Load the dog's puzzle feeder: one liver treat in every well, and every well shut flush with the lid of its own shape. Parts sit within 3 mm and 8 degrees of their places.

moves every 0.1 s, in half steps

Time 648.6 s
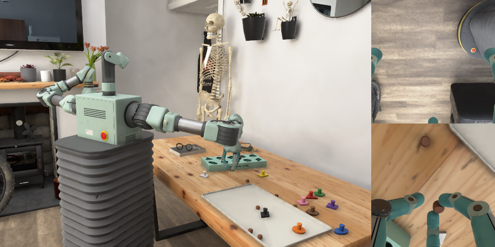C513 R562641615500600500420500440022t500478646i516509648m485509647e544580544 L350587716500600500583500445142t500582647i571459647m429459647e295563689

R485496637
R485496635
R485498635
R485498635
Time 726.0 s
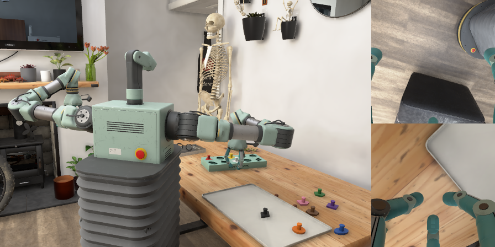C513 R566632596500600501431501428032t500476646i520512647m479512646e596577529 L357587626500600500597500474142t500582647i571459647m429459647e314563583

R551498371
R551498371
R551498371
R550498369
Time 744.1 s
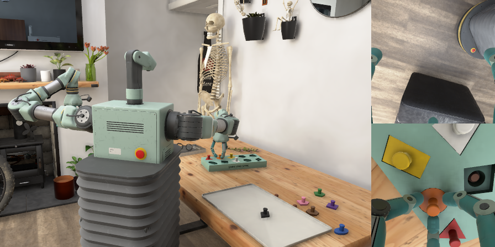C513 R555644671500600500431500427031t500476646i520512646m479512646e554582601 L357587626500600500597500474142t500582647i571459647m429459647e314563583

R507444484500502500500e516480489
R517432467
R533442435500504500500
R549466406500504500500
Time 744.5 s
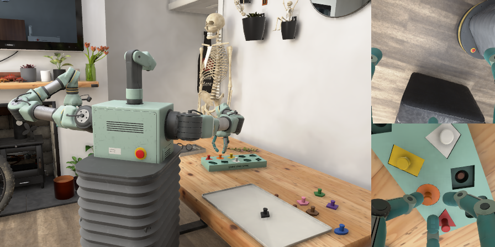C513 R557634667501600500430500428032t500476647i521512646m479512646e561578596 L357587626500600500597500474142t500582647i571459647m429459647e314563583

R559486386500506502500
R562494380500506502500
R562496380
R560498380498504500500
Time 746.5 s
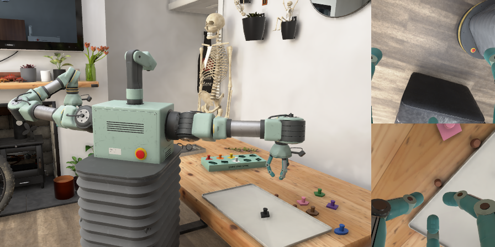C513 R609632566500600501420500441032t500476647i521512646m479512646e592563496 L357587626500600500597500474142t500582647i571459647m429459647e314563583

R561498382
R561496382500506500500
R559498382500506500500
R559498382500506500500e471478448
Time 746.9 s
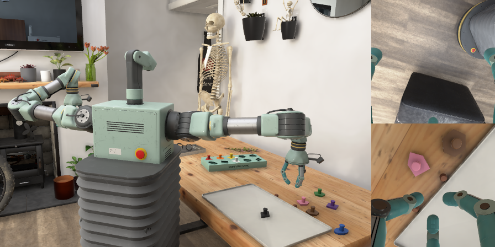C513 R619632545500600500418500443032t500476647i521512646m479512646e586556484 L357587626500600500597500474142t500582647i571459647m429459647e314563583

R559498382500506500500e474486456
R559496382e477492461
R559498382500506498500e480496467
R559500382
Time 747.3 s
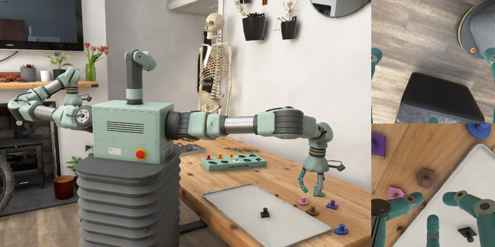C513 R630632524499600500416500446032t500476647i521512646m479512646e581554476 L357587625500600500597500474142t500582647i571459647m429459647e314563583

R559504382500506498500
R557510383500506500500
R554524391
R548536404
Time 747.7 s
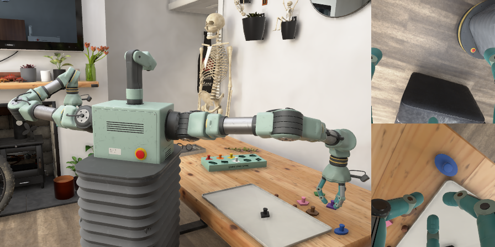C513 R642635501500600501414500449032t500476647i521512646m479512646e580555474 L357587625500600500597500474142t500582647i571459647m429459647e314563583

R533542435
R518536462
R505522485
hold
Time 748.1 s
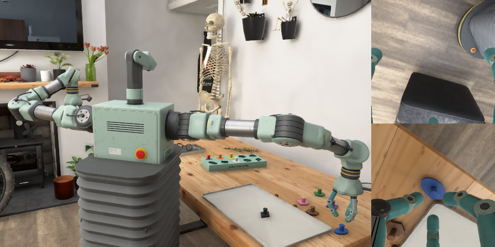C513 R646642493499600501414500449032t500476647i521512646m479512646e582559476 L357587626500600500597500474142t500582647i571459647m429459647e314563583

hold
hold
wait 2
R496498501
hold
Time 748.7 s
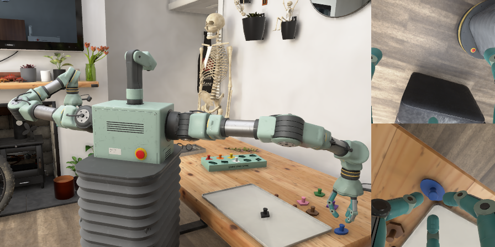C513 R646642493500600500414500449032t500476647i521512646m479512646e582559476 L357587625500600500597500474142t500582647i571459647m429459647e314563583

hold
hold
R496506499500502500500
R496518499
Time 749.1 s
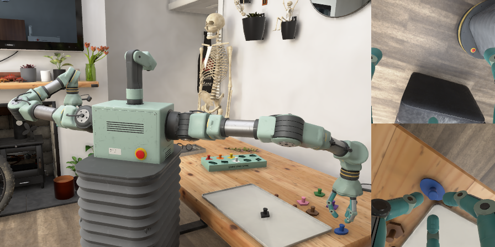C513 R646642493500600500414500449032t500476647i521512646m479512646e582559476 L357587625500600500597500474142t500582647i571459647m429459647e314563583

R496536501e502524502
R498548500
R498546500
R500534498
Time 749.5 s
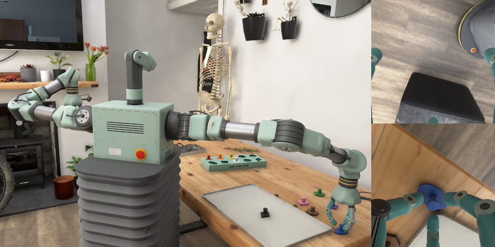C513 R646650493500600500414500450032t500476647i521512646m479512646e583564477 L357587625500600500597500474142t500582647i571459647m429459647e314563583

hold
R498504498
hold
hold
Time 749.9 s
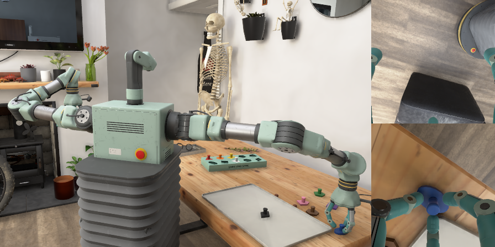C513 R646652493500600500414500450032t500476647i521512646m479512646e583565478 L357587626500600500597500474142t500582647i571459647m429459647e314563583

hold
R500498498500502500500t500504500i497498500m503498500
R500498498500504500500t500505500i496498500m504498500
Rt500505500
Rt500505500i496498500m504498500
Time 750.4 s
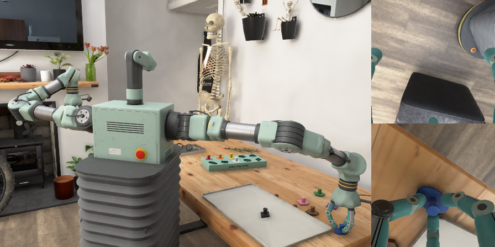C513 R646652493500600500413500451024t500481647i518510646m482510646e583565478 L357587625500600500597500474142t500582647i571459647m429459647e314563583

Rt500505500i496498500m504498500
R498494498t500505500i496498500m504498500
R498482498500498500500t500505500i496498500m504498500
R496464501500496500500t500505500i496498500m504498500
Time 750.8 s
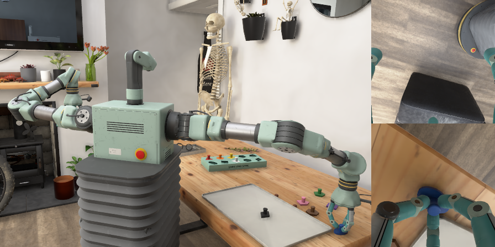C513 R646652493500600500413500451014t500487647i514508646m486508646e583564478 L357587625500600500597500474142t500582647i571459647m429459647e314563583

R487436517500500500500t500503500i496497500m504498500
R474418535500504498500t500506497i492495496m508495496
R454418565500512500500t500517489i479487485m521487485
R440434586500518500500t500527481i468481472m532481472e482464481
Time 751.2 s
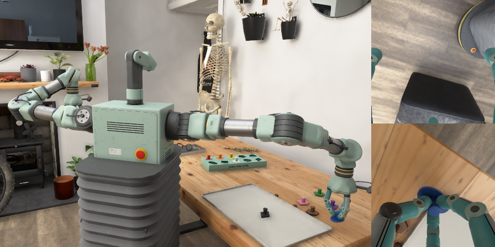C513 R643642497500600500412500452011t500488647i512507647m488507647e580557474 L357587625500600500597500474142t500582647i571459647m429459647e314563583

R429456604500522500500t500528480i467481470m533481470
R425472608500522500500t500526481
R424484611500522500500t500526482
R424492611502524502500
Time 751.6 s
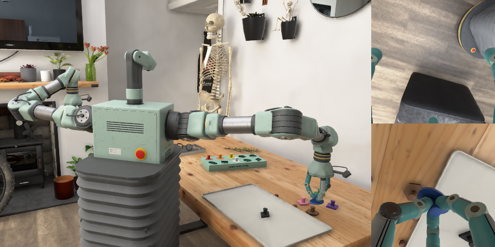C513 R629634517501600499406500465007t500491645i511507646m489506645e579553473 L357587626500600500597500474142t500582647i571459647m429459647e314563583

R422496611502524502500e519512525
R421498609502524502500e521518529
R422498611500522500500e530524544
R424496611500524500500
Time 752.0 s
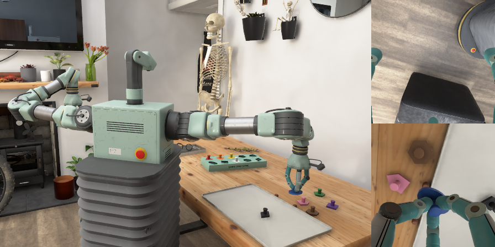C513 R616634537500600500402500478007t500491645i511507646m489506645e583556478 L357587626500600500597500474142t500582647i571459647m429459647e314563583

R424496613500524500500
R424498611502524502500
R424498611502522502500
R424498611500522502500
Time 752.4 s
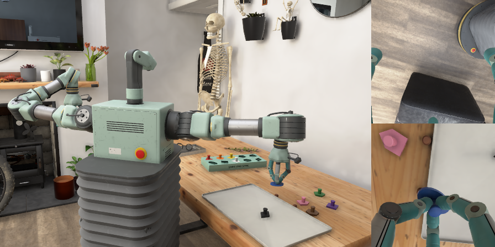C513 R603634558500600500400500493007t500491645i511507646m489506645e589560490 L357587626500600500597500474142t500582647i571459647m429459647e314563583

R422498611500522500500
R422498611500524500500
R424498611502524500500
R424496611502524502500
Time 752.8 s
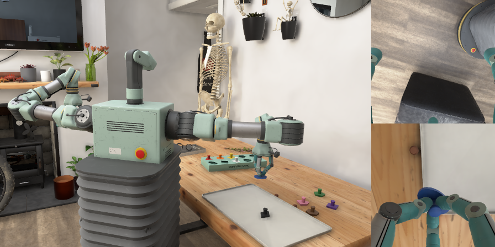C513 R590634578500600500400500507007t500491645i511507646m488506645e595569508 L357587626500600500597500474142t500582647i571459647m429459647e314563583

R424498611500522502500
R424498611500522500500t500525483i467482471m533483471
R422498611500522500500
R422496611502524500500e484532633
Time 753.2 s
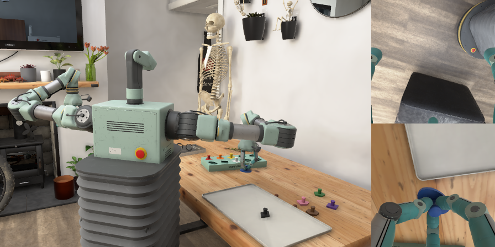C513 R578634595500600500402500519007t500491645i511507646m488506645e596577530 L357587626500600500597500474142t500582647i571459647m429459647e314563583

R424496611502524500500e476524632
R424496611500522500500
R424498611500522500500
R423498609500522500500
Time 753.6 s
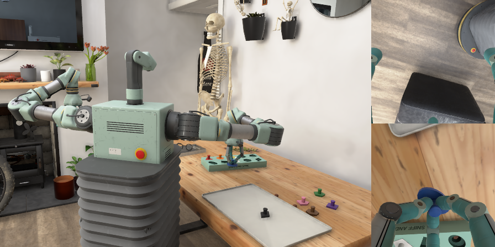C513 R563634618500600500406500534007t500491645i511507646m489506645e591581554 L357587626500600500597500474142t500582647i571459647m429459647e314563583

R423498609502524500500
R425500608502522500500
R427502606502518500500
R432504599502514500500
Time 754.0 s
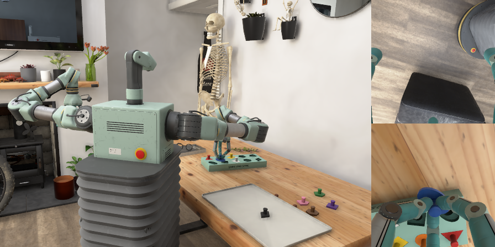C513 R550634638500600500412500547007t500491645i511507646m488506645e580583575 L357587626500600500597500474142t500582647i571459647m429459647e314563583

R446506576
R464506551502506500500
R484504523
hold
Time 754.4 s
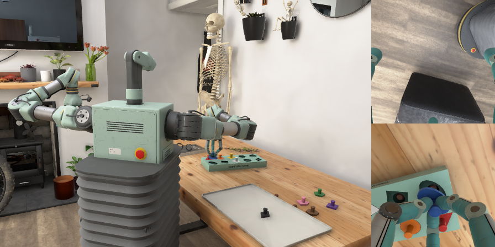C513 R542635649500600500414500551007t500491645i511507646m488506645e572584586 L357587626500600500597500474142t500582647i571459647m429459647e314563583

hold
R502498498
Rt500524484i467482470m534483471
hold
hold
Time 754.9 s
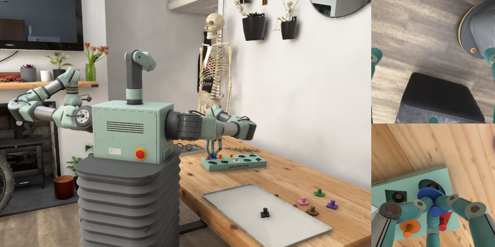C513 R542636650500600500414500551007t500491645i511507645m489506645e571584586 L357587626500600500597500474142t500582647i571459647m429459647e314563583

hold
R504498497
hold
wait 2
R503514495
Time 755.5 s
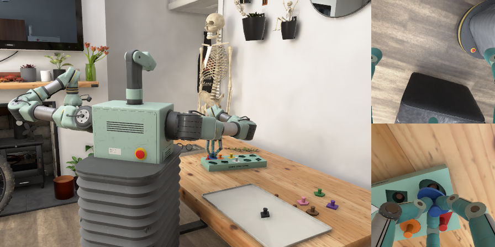C513 R542636650500600500414500551007t500491645i511507645m489506645e572584585 L357587626500600500597500474142t500582647i571459647m429459647e314563583

R505528495498502500500
R505538495
R503536495500502500500
R502528498
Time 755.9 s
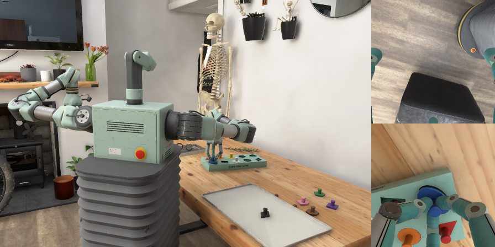C513 R543642649500600500414500552007t500491645i511507645m489506645e571587585 L357587626500600500597500474142t500582647i571459647m429459647e314563583

R500520498
R500510498i466483470m535484470
hold
hold
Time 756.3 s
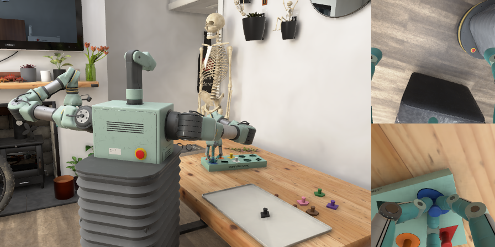C513 R543644649500600500414500552007t500491645i511507645m489507645e571589585 L357587626500600500597500474142t500582647i571459647m429459647e314563583

hold
R502500498t500513493i481490488m520491488
R502502498t500501500i499500500m501500500
Rt500499500i501501500m499501500
R502500498t500498500i502501500m498501500
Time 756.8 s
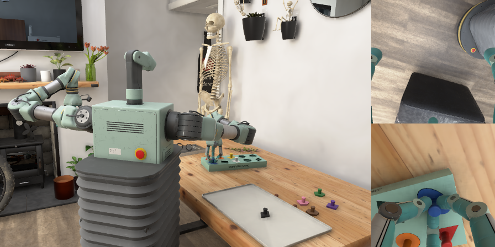C513 R543644649500600500414500552011t500489646i513508646m487507646e571589585 L357587626500600500597500474142t500582647i571459647m429459647e314563583

Rt500497499i502501499m498501499
Rt500490500i507504500m494504500
Rt500489500i509505500m492505500
R499494496t500491501i506503501m495503501
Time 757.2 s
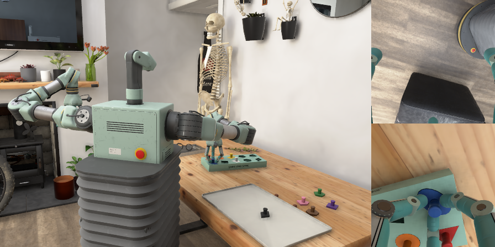C513 R543645649500600500414500552025t500480646i518511646m482511646e571589585 L357587626500600500597500474142t500582647i571459647m429459647e314563583

R499482496
R503464495
R514442487
R532432472
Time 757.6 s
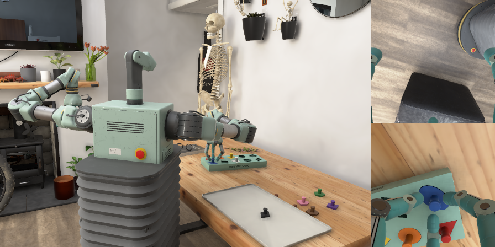C513 R543641649500600500414500552031t500476646i521512646m480512646e572586584 L357587626500600500597500474142t500582647i571459647m429459647e314563583

R558444445
R582468423
R598486410
R602494407
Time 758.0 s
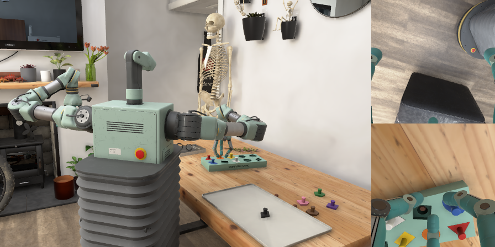C513 R555633637500600500414500552031t500476646i521512646m480512647e582582572 L357587626500600500597500474142t500582647i571459647m429459647e314563583

R601496405
R599498406
R599498406
R600498408
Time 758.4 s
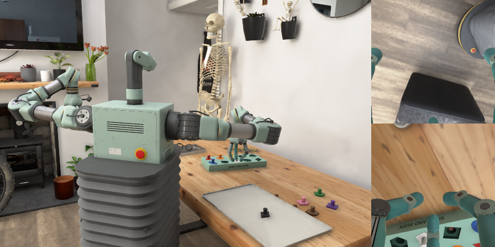C513 R571632623500600500414500552031t500476646i521512646m480512647e591580553 L357587626500600500597500474142t500582647i571459647m429459647e314563583

R602498407
R601498405
R599498406
R599498406
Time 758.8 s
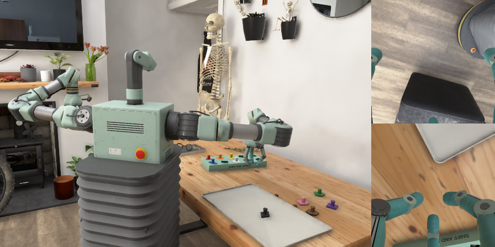C513 R589632606500600500414500552031t500476646i521512646m480512647e596577534 L357587626500600500597500474142t500582647i571459647m429459647e314563583

R600498408
R600498408
R600498408
R600498408
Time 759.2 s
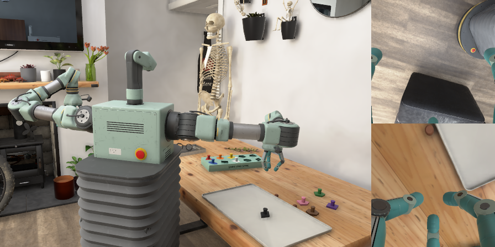C513 R606633590500600500414500552031t500476646i521512646m480512647e596573519 L357587626500600500597500474142t500582647i571459647m429459647e314563583

R599496406
R599496406
R599498406
R600498408
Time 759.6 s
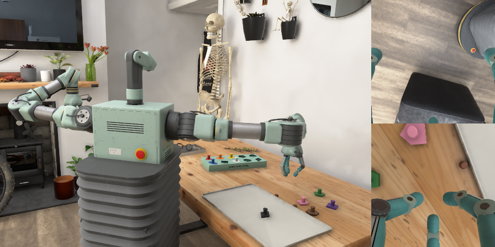C513 R624632574500600500414500552031t500476646i521512646m480512647e595569509 L357587626500600500597500474142t500582647i571459647m429459647e314563583

R600498408
R600498408
R597504406
R598510408
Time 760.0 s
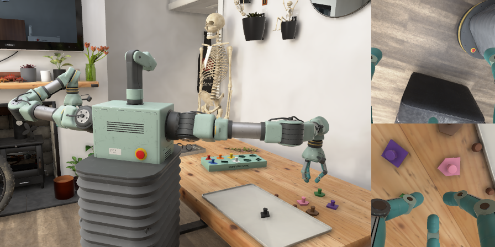C513 R644633555499600500414499552031t500476646i521512646m480512647e594568506 L357587626500600500597500474142t500582647i571459647m429459647e314563583

R591524413
R580534423
R556540446
R531538468
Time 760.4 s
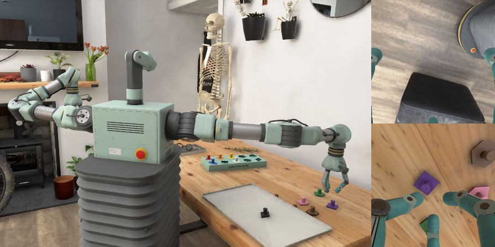C513 R658637542499600500414499552031t500476646i521512646m480512647e595572512 L357587626500600500597500474142t500582647i571459647m429459647e314563583

R512524488
hold
hold
hold
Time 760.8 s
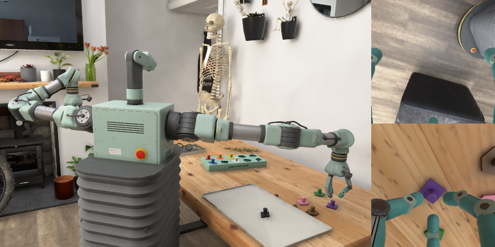C513 R661642540500600500414500552031t500476646i521512646m480512647e596574515 L357587626500600500597500474142t500582647i571459647m429459647e314563583

hold
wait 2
R496496499
hold
R496496499
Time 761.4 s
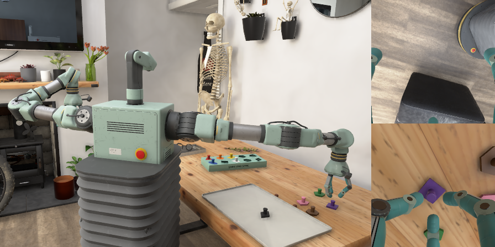C513 R660642540500600500414500552031t500476646i521512646m480512647e596573514 L357587626500600500597500474142t500582647i571459647m429459647e314563583

hold
hold
R501506504
R501516506
R501536508
